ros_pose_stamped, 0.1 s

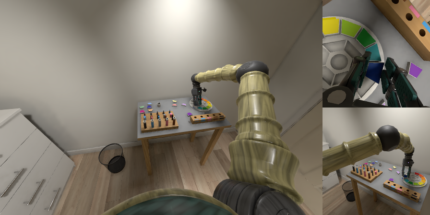R 719 -705 62, -39 2 -92, -22 97 11, 34. Camera 128 -39 666, 71 -34 -62, -43 -90 0
pose: {position: {x: 0.7194, y: -0.7048, z: 0.0620}, orientation: {x: 0.121, y: -0.972, z: -0.034, w: 0.198}}
gripper: {position: 0.0337}

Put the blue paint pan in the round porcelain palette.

pose: {position: {x: 0.7208, y: -0.7020, z: 0.0527}, orientation: {x: 0.121, y: -0.972, z: -0.033, w: 0.198}}
gripper: {position: 0.0257}
